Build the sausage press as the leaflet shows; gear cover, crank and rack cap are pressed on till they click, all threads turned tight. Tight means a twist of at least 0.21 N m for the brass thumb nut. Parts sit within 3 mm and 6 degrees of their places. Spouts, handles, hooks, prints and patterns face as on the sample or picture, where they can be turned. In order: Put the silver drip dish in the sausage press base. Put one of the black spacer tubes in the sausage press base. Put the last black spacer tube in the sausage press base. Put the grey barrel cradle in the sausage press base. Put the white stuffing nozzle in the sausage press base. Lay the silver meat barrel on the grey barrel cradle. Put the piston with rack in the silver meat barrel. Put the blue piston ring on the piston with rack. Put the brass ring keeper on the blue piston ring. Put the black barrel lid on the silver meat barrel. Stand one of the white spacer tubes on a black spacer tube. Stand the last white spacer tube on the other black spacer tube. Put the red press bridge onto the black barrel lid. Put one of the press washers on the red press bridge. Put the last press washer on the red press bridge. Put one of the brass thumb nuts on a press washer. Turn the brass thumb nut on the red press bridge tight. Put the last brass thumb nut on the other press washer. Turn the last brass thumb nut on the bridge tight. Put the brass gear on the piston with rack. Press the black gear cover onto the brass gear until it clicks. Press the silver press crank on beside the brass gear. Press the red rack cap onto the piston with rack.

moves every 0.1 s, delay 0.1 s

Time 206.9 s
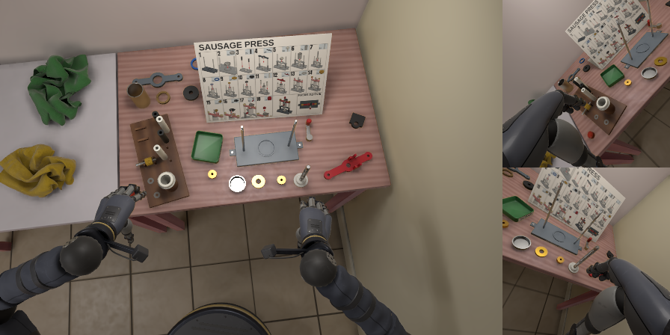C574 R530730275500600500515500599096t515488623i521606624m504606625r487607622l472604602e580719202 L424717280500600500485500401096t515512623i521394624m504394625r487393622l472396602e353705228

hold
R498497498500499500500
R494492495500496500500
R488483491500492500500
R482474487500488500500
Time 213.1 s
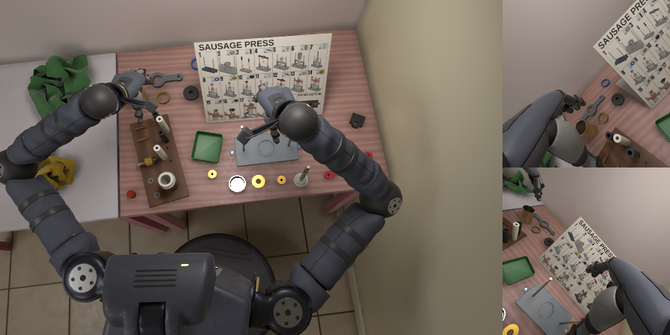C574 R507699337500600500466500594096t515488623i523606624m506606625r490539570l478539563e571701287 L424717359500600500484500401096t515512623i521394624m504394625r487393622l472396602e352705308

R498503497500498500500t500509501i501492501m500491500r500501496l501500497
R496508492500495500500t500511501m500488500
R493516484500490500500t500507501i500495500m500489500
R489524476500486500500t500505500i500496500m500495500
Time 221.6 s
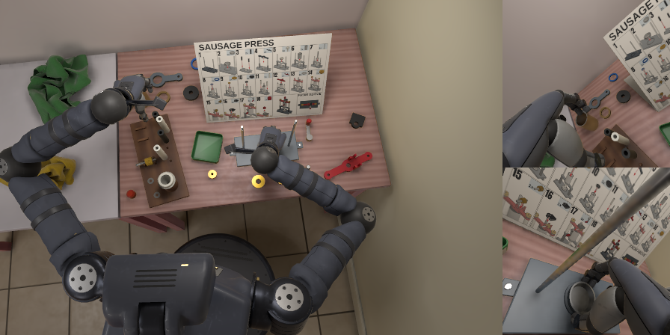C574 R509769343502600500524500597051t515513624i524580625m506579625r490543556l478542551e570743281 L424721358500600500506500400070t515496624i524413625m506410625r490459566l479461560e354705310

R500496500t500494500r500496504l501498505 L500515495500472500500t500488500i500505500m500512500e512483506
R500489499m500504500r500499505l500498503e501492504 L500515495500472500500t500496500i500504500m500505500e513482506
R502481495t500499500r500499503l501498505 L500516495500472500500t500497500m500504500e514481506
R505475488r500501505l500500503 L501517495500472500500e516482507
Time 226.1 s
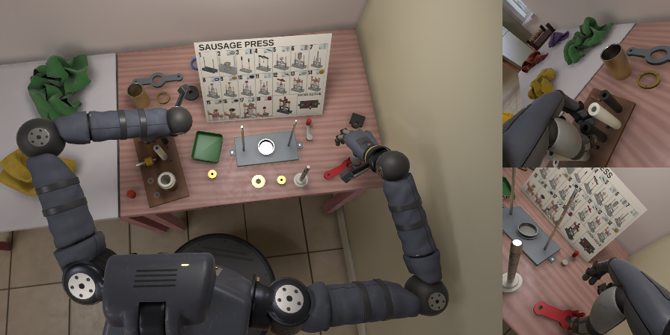C574 R566743328500600500467500594064t515507624i524586625m507586625r490540566l478539560e598717233 L425756350500600500597500476012t515468624i524442626m506441625r490460563l479460557e379681317

L513475494500511500500t502490498i498508498m500504499l500500498e503483493
L522470490500519500500t502489497r500500497l500500498e510471489
L529468486500525500500l500500498e511469487
L533466484500527500500i498508497m500504498r500499497l500499498e509474488
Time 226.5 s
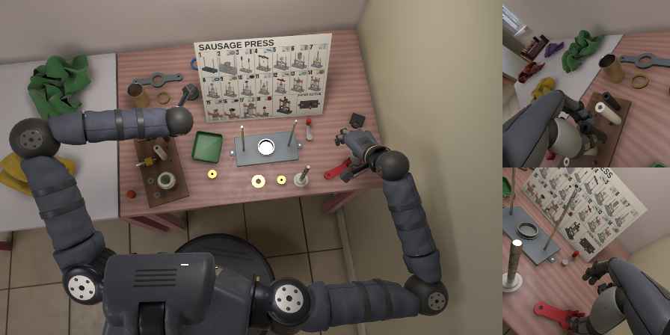C574 R566743328500600500467500594064t515507624i524586625m507586625r490540566l478539560e598717233 L430746347500600500592500461012t514468624i524442626m506442625r490460560l479460555e381675315

L534465484499528500500t502488497l500499498
L534465484499529500500r500499498l500499498
L533465484500529500500r500499498
L533465484500529499500t503487496i498509497l500499499
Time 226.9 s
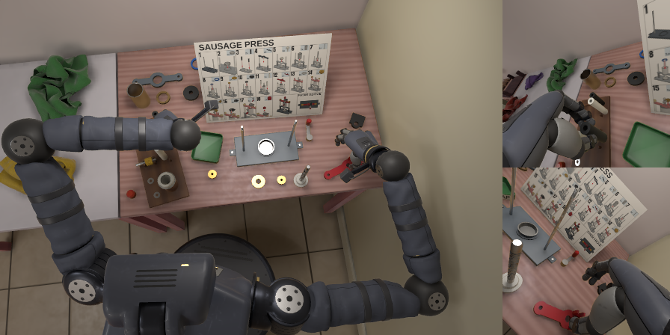C574 R566743328500600500467500594064t515507624i524586625m507586625r490540566l478539560e598717233 L446730339500600500564500424012t514468624i524442626m506442625r490459557l478459552e385664309

L534465484500529499500r499499499
L534466485500529500500t503486496m500505498r499498499e505487492
L534467486500529500500i498510496e506489493
L535469488500529499500r500499500e506494496
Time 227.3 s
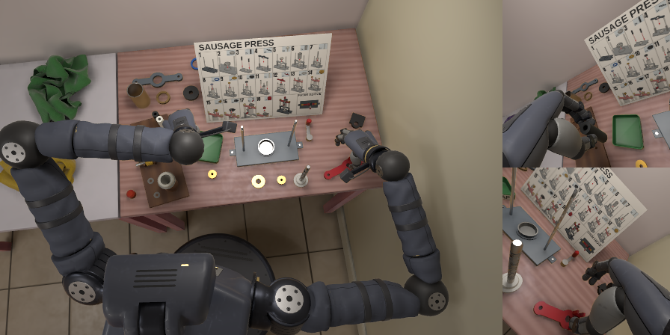C574 R566743328500600500467500594064t515507624i524586625m507586625r490540566l478539560e598717233 L460715333499600500527500404011t515468624i524442626m506442625r490457556l478458551e387659306

L536472491500528499500e508498500
L537476495500528500500e511501504
L538480498500529500500e513504507
L540483502500529499500e515507509
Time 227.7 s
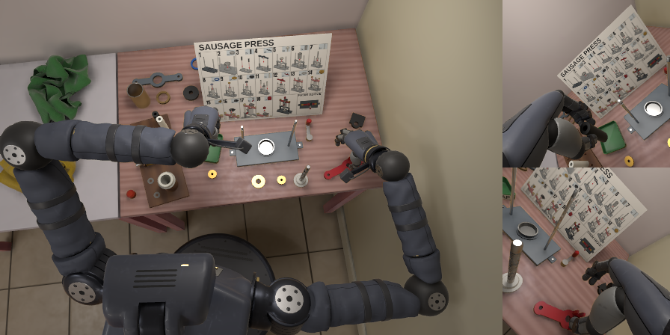C574 R566743328500600500467500594064t515507624i524586625m507586625r490540566l478539560e598717233 L474705329500600500490500400011t515468624i524442626m506442625r490457556l478458551e390658306

L542487506500529499500e519510511
L543492510500529499500e523513514
L544496513500529500500
L545499517500529500500
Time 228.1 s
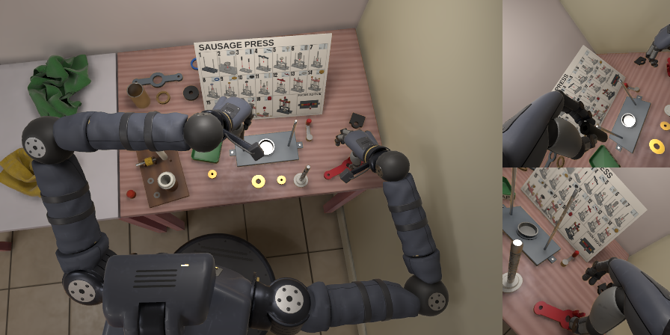C574 R566743328500600500467500594064t515507624i524586625m507586625r490540566l478539560e598717233 L492699331500600500449500414011t515468624i524442626m506442625r490457556l478458551e399662310

L546502519500529499500
L546503521500528499500
L545504520500527499500e544522506
L539504517500524499500e541513498
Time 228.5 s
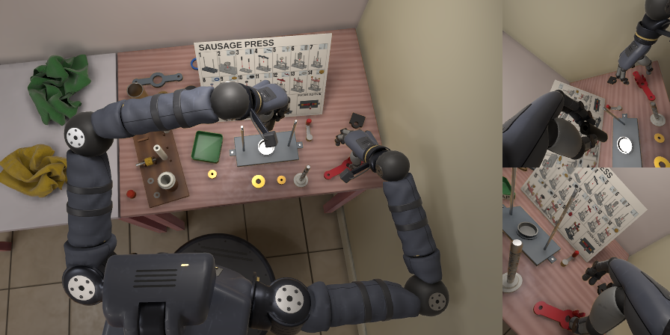C574 R566743328500600500467500594064t515507624i524586625m507586625r490540566l478539560e598716233 L512698338500600500418499442011t515468624i524442626m506442625r490457556l478458551e414671316

L532502514501519499500e537508494
L521501510501513500500e529505494
L513501506500509500500e519504495
L506501503
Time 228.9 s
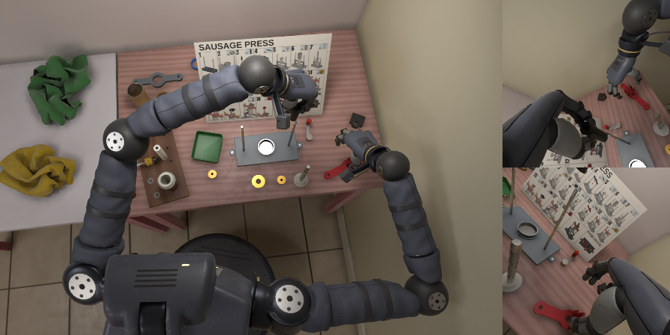C574 R566743328500600500467500594064t515507624i524586625m507586625r490540566l478539560e598717233 L526699345500600500405500469011t515468624i524442626m506442625r490457556l478458551e433676314

Li498511496m500504499
L500500500501500499500
hold
hold
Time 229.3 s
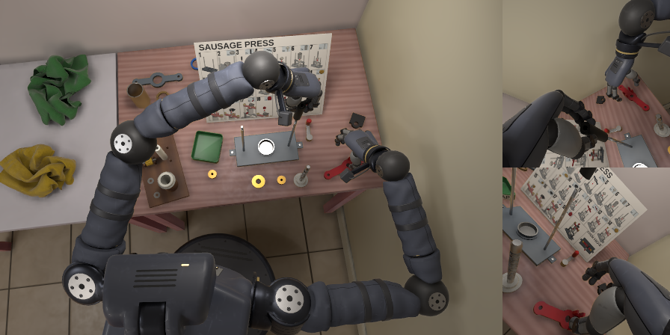C574 R566743328500600500467500594064t515507624i524586625m507586625r490540566l478539560e598717233 L527700345500600500404501472011t515468624i525443625m506442625r490457556l478458551e433676314

L498506500498500498500
L498513501497500497500
L498514501498500497500
L499512500
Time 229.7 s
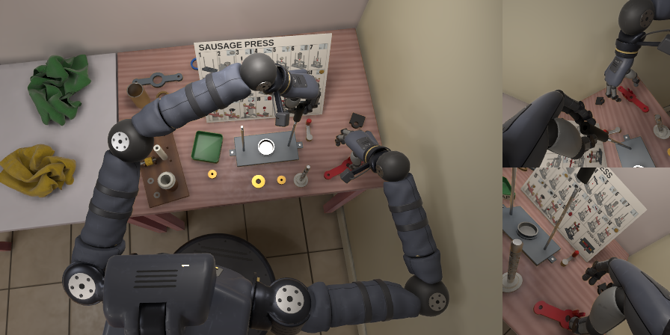C574 R566743328500600500467500594064t515507624i524586625m507586625r490540566l478539560e598717233 L527703345503600498404502472011t515468624i525443625m506442625r490457556l478458551e430679316

L499509500
L500509500
L500516500499500500500
L500524500498500499500
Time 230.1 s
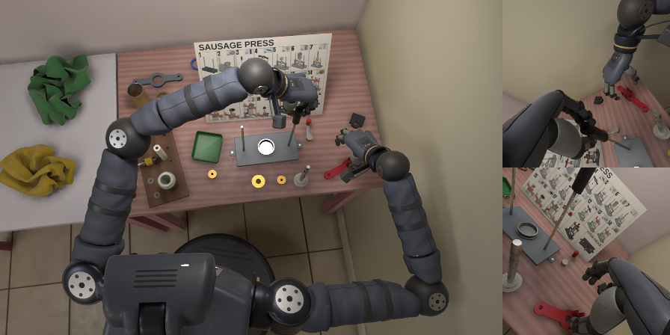C574 R566743328500600500467500594064t515507624i524586625m507586625r490540566l478539560e598717233 L527708345504600497404503472011t515468624i525443625m506442625r490457556l478458551e428682318

L499530501493500498500e494518508
L499532503487500496500e495525509
L499531504483501495500e498531509
L499530503482501494500e498532508
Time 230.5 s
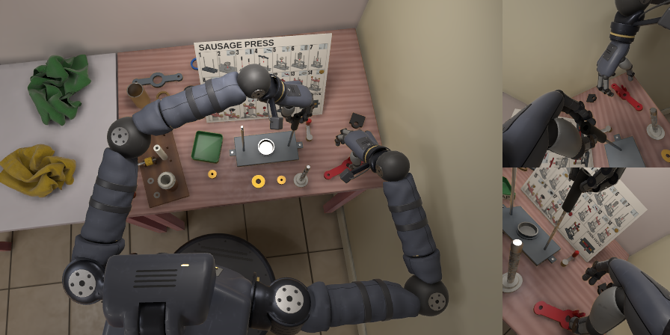C574 R566743328500600500467500594064t515507624i524586625m507586625r490540566l478539560e598717233 L527720346508598484404503471011t515468624i525443626m506442625r490457556l478458551e427692322

L499532502482501494500e498532506
L499534502484500495500e500529505
L500537501489500497500t503491498i497509497m500502499e500524503
L500540501e498521502
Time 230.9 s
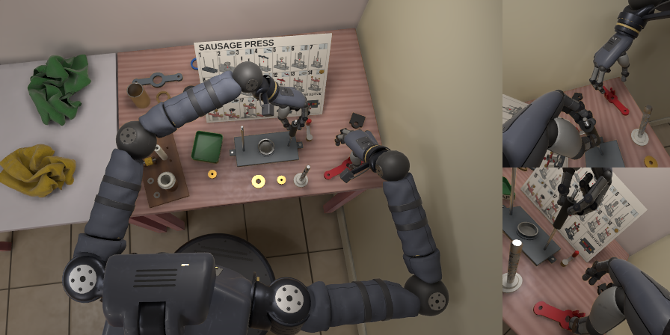C574 R566743328500600500467500594064t515507624i524586625m507586625r490540566l478539560e598717233 L527732346514592463404503472011t515468624i525442626m506442625r490457556l478458551e426702324

L500541500499500499500
L500538499t501489497
L499531500
L500524500500500500500
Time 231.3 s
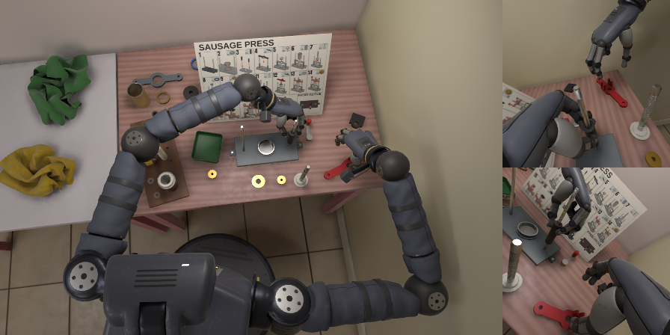C574 R566743328500600500467500594064t515507624i524586625m507586625r490540566l478539560e598717233 L527751346515590459404503472012t516469625i524442626m506442625r490457556l478458551e425713325

L500516499
L500510500t502488497i498510496
L500504500
hold
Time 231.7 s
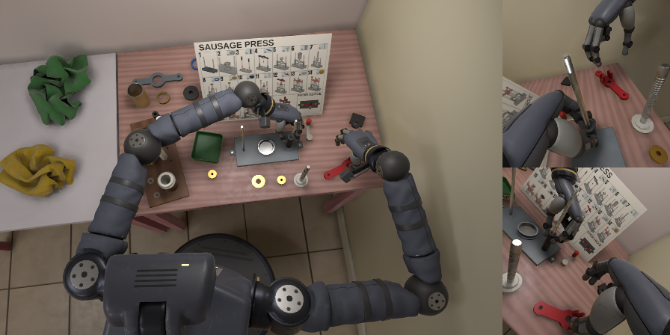C574 R566743328500600500467500594064t515507624i524586625m507586625r490540566l478539560e598717233 L527757346515590459404503472012t516469625i524442626m506442625r490457556l478458551e425716325

Li497510496m500503499
Lt502487496
Lt501490497i498508497m500502499
Lt500497499i500503499m500501500
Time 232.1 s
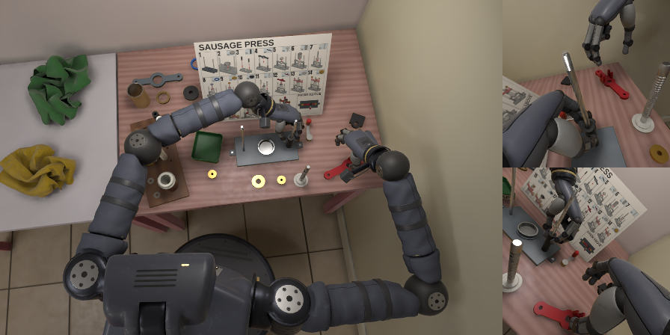C574 R566743328500600500467500594064t515507624i524586625m507586625r490540566l478539560e598717233 L527757346515590459404503472012t516469625i524442626m506442625r490457556l478458551e425716324

Lt500501500i501499500m500499500
Lt500502500i500498500m500497500
Lt500503500i500497500m500496500
Lt500504500i500496500m500495500
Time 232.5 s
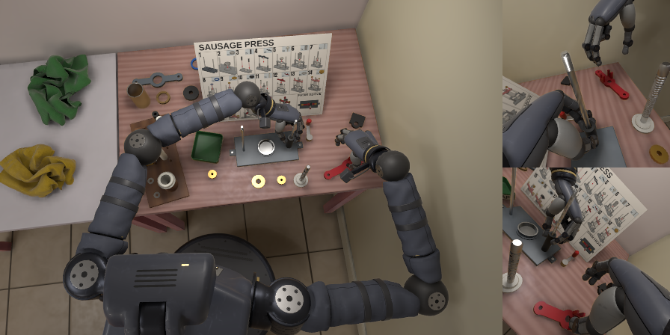C574 R566743328500600500467500594064t515507624i524586625m507586625r490540566l478539560e598717233 L527757346515590459404503472016t515471625i525440626m506440625r490457556l478458551e425716324

Lt500511500i500486500m500488501r500502503l501502502
Lt500511500i499485500m500486501r500501503l501503503
Lt500508500r500502506l501502506
Lt500503500r500501504
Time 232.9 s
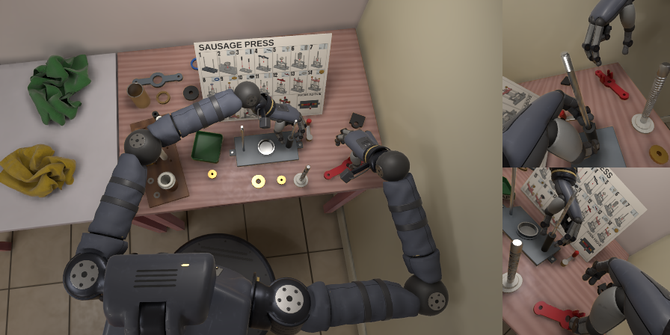C574 R566743328500600500467500594064t515507624i524586625m507586625r490540566l478539560e598717233 L527757346515590459404503472036t515480625i525429626m506429625r490458558l479460553e425716324

Ll500500503
Lr500500502l500500502
Lr500500502l500500502
Lr500500502
Lr500500502
hold
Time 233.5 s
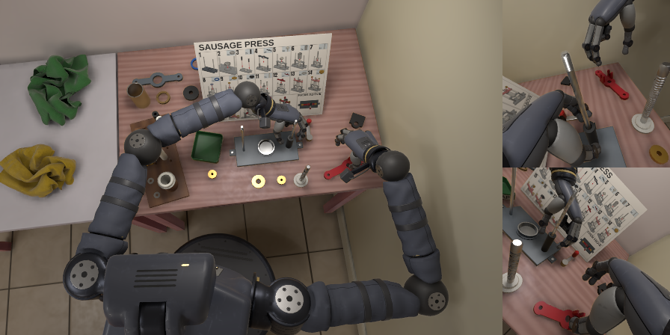C574 R566743328500600500467500594064t515507624i524586625m507586625r490540566l478539560e598717233 L527757346515590459404503472044t515483625i524424626m506424626r490459564l478461559e425716324

L499499501
L498496506r500501501
L495492512l500500501
L487489515502499501500
L478488516503497502500e483485505
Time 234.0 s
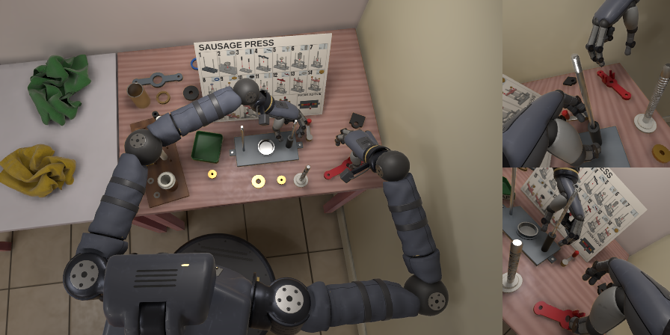C574 R566743328500600500467500594064t515507624i524586625m507586625r490540566l478539560e598717233 L526755348515590459404503472044t515483625i524424626m506424626r490460566l478461559e426716324

L467486516505495503500e470482507
L459485515507494504500e460481506
L454485514507494505500e456480503
L452486513507494505500
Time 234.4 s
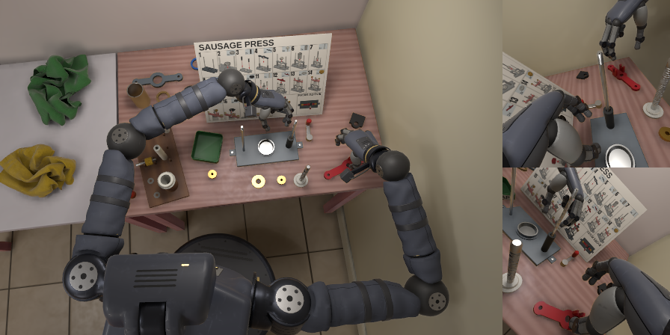C574 R566743328500600500467500594064t515507624i524586625m507586625r490540566l478539560e598717233 L513750356514593466406502466044t515483625i524424626m506424626r490460566l478461560e414709327

L451487512506494504500
L451490510505495503500
L450493507504497503500e458490493
L449494505503498502500
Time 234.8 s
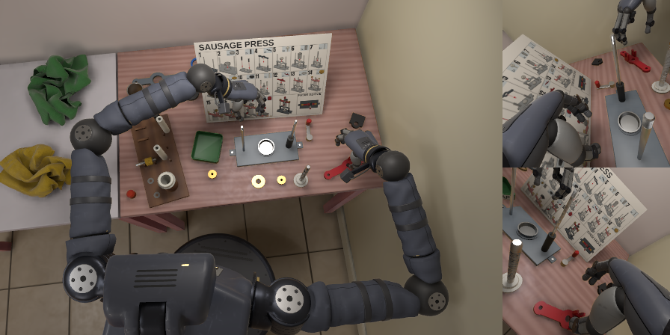C574 R566743328500600500467500594064t515507624i524586625m507586625r490540566l478539560e598717233 L493745361511597476409500458044t515483625i524424626m506424626r490460566l478461560e395703326

L448495503502498502500
L448497503502498501500
L448498503502499501500e461500485
L448498502501499502500e463499483
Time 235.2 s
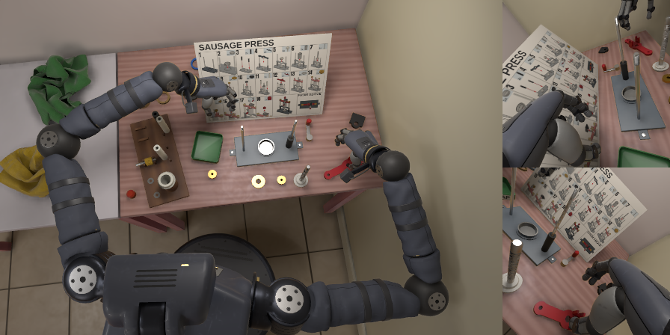C574 R566743328500600500467500594064t515507624i524586625m507586625r490540566l478539560e598717233 L468743364510598482411500454044t515483625i524424626m506424626r490460566l478461560e372702320

L449497502501499502500e466499482
L449497502501498501500
L449497502501498501500
L451498502502498502500
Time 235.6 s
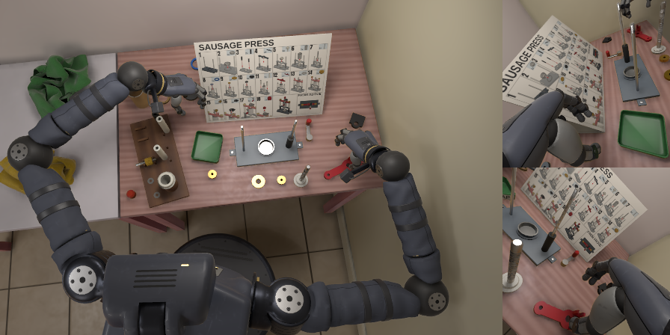C574 R566743328500600500467500594064t515507624i524586625m507586625r490540566l478539560e598717233 L449742365509598483412500453044t515483625i524424626m506424626r490460566l478461560e360702314

L455502501503497503500
L461507500505496503500
L468514499507494504500e478501479
L475518498508493505500
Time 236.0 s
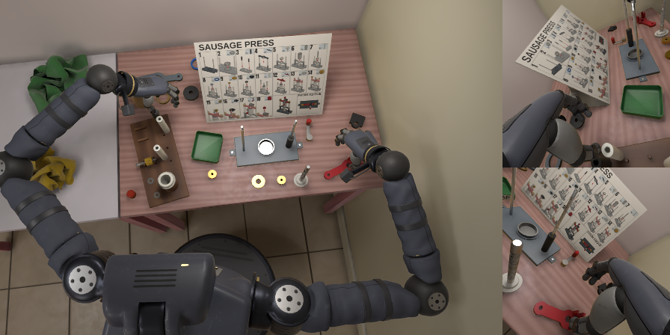C574 R566743328500600500467500594064t515507624i524586625m507586625r490540566l478539560e598717233 L427744366506599490415500448044t515483625i524424626m506424626r490460566l478461560e346704303

L483515498507494505500
L490510499505495504500
L496505499
hold
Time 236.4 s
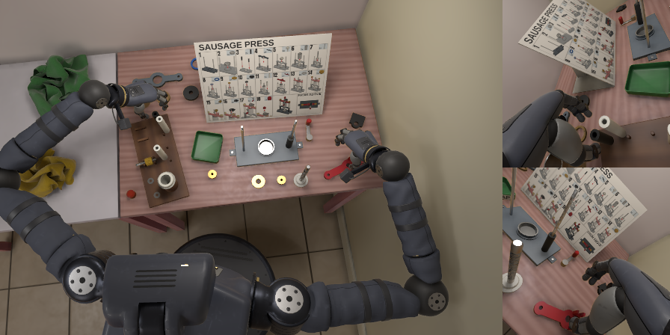C574 R566743328500600500467500594064t515507624i524586625m507586625r490540566l478539560e598717233 L421749366500600500420500441044t515483625i524424626m506424626r490460566l478461560e342705299

hold
hold
L500505500t500494500i500507500m500506500
L500510500
L499515500i500507500m500506500
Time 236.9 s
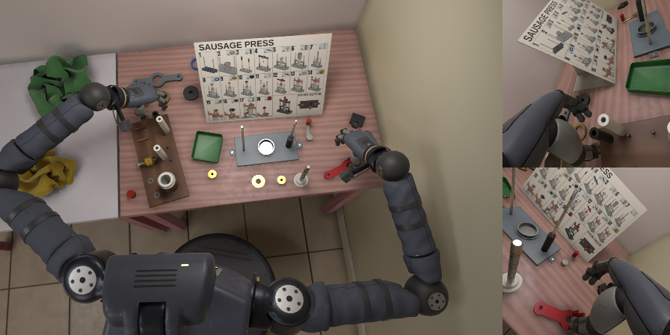C574 R566743328500600500467500594064t515507624i524586625m507586625r490540566l478539560e598717233 L421751366500600500420500441038t515480625i524427626m506427626r490460566l478461560e342705299

L499516500t500495500i500507500m500506500
L500514500t500495500i500507500m500506500
L501510500t500495500i500507500m500506500
L500505500t500495500i500507500m500506500
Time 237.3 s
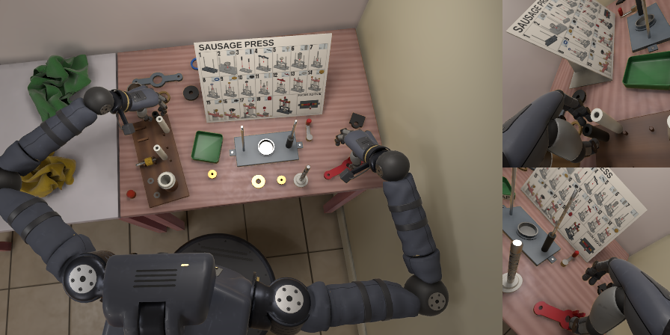C574 R566743328500600500467500594064t515507624i524586625m507586625r490540566l478539560e598717233 L420757366500600499420500441024t515474625i524436626m506434626r490460566l478461560e342707299

L500501500501500500500t500495500i500507500m500506500
Lt500495499i500507499m500506499
Li500508499m500506499
Lt500496499i499503499m500502499
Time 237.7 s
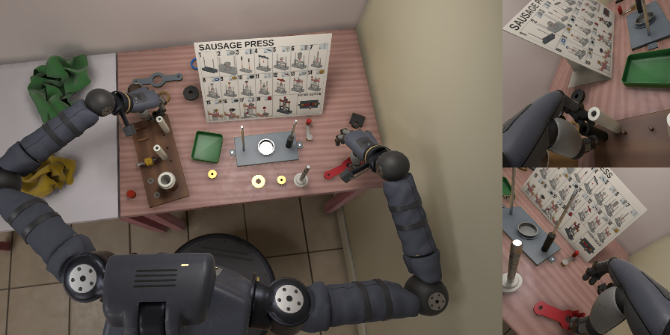C574 R566743328500600500467500594064t515507624i524586625m507586625r490540566l478539560e598717233 L420758366500600500420500441014t515470625i524442626m506440626r490460566l478461560e342708299

Lt501490497i499504498m500503498r500499498l501500498
Lt502484495i498506497m500504497r500500497
L500499500t502483495i498507497m500506497r500500497l501500497
L500492500t502485496i498508497r500500497
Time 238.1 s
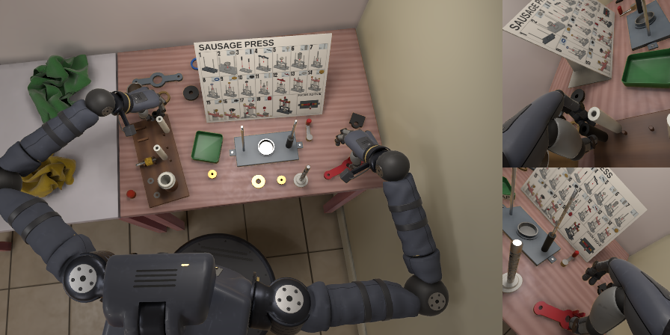C574 R566743328500600500467500594064t515507624i524586625m507586625r490540566l478539560e598717233 L420758366500600500420500441012t515469624i524443626m506441625r490460564l479461558e342708299

L501484500r500500497l501500497
L505476502i498509497r500500497
L511471504r500500497l500500498
L519464506r500500497l500500498e514483513
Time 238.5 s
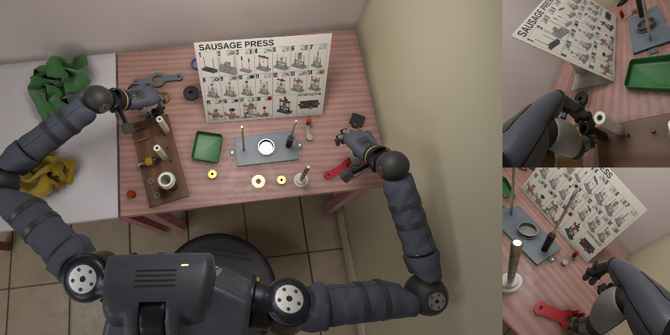C574 R566743328500600500467500594064t515507624i524586625m507586625r490540566l478539560e598717233 L422750366500600500420500440011t515468624i524443626m506441625r490460561l479461555e344705300

L525458508e520477517
L530456506r500499498l500499498
L533457503
L537461497
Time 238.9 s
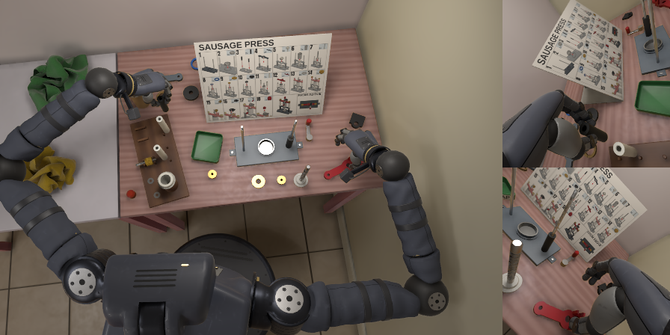C574 R566743328500600500467500594064t515507624i524586625m507586625r490540566l478539560e598717233 L431735369500600500420500441011t515468624i524444626m506441625r490460558l479460553e350698305

L540465490r499499499l500499499
L542472483e524479511
L543476479e525478509
L544478476r500498499l500499499e526479508
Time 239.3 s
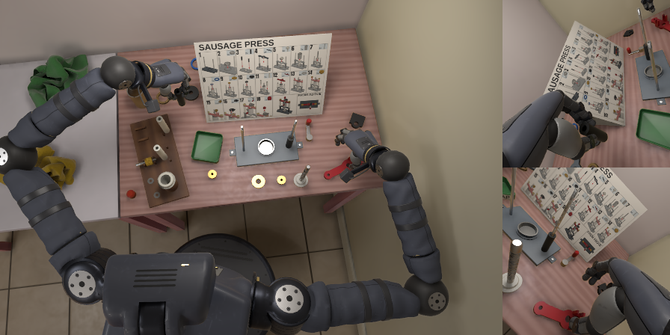C574 R566743328500600500467500594064t515507624i524586625m507586625r490540566l478539560e598717233 L448720365500600500420500441011t515468624i524444626m506441625r490459557l478459552e361689311

L544479476e528480508
L544479476e530480507
L544479476e532479505
L544479476
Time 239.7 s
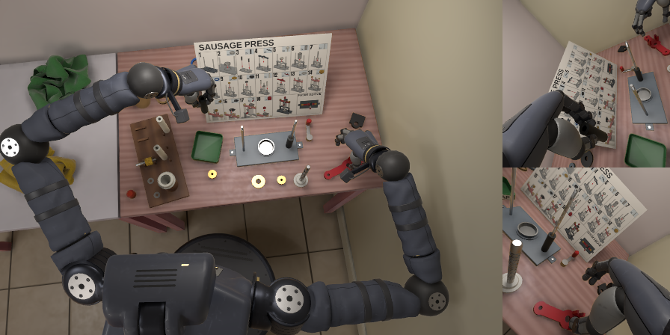C574 R566743328500600500467500594064t515507624i524586625m507586625r490540566l478539560e598717233 L469710353500600500420500441011t515468624i524444626m506441625r490457556l478458551e377678315

L542480476
L536483479
L529486484
L520490489
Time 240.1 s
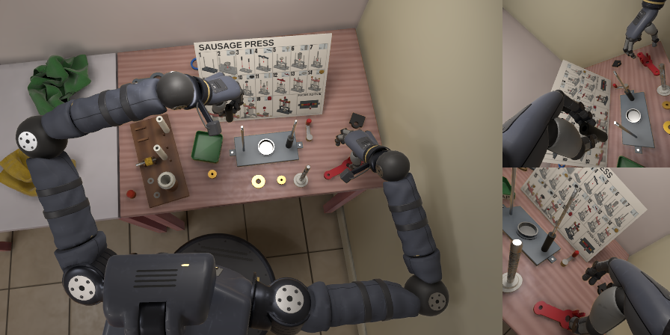C574 R566743328500600500467500594064t515507624i524586625m507586625r490540566l478539560e598717233 L484703344500600500420500441011t515468624i524444626m506441625r490457556l478458551e387673315

L513494493e511492498
L506497496
hold
hold
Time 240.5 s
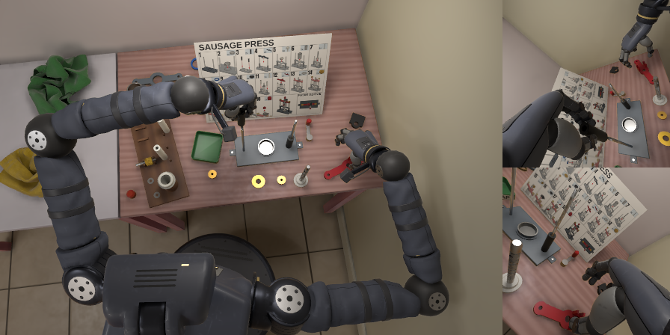C574 R566743328500600500467500594064t515507624i524586625m507586625r490540566l478539560e598716233 L491700341500600500420500441011t515468624i524444626m506441625r490457556l478458551e393669315

hold
hold
L499506500499500498500
L499513499498500497500
L499515499
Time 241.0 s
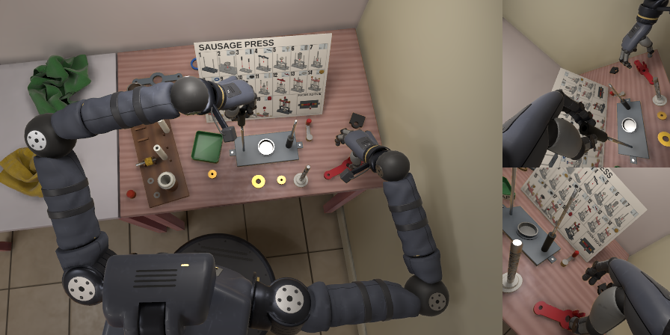C574 R566743328500600500467500594064t515507624i524586625m507586625r490540566l478539560e598716233 L490701341502600499420501440011t515468624i524444626m506441625r490457556l478458551e391671316

L499512500499500499500
L500509499
L500509500
L500516500
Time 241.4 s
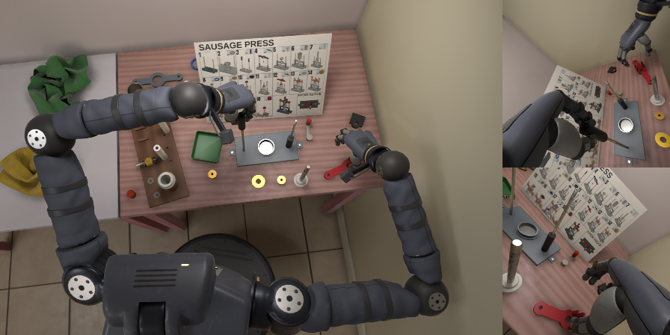C574 R566743328500600500467500594064t515507624i524586625m507586625r490540566l478539560e598716233 L490706340503600498420501441011t515468624i524444626m506441625r490457556l478458551e390673316

L499524500498500499500
L499530501494500495500t503486496m500506498e490518506
L498532502489500491500e485525507
L497531503486500489500
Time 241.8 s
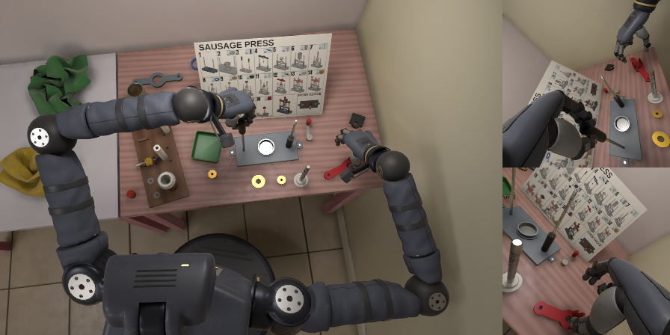C574 R566743328500600500467500594064t515507624i524586625m507586625r490540566l478539560e598717233 L490717341508599492420501440011t515468624i524443626m506441625r490457556l478458551e386681319

L497530503485501489500t503490497i498507497m500504499
L498531502485501489500
L499534501487500490500i498508497m500503499
L499538501491500493500t502489497
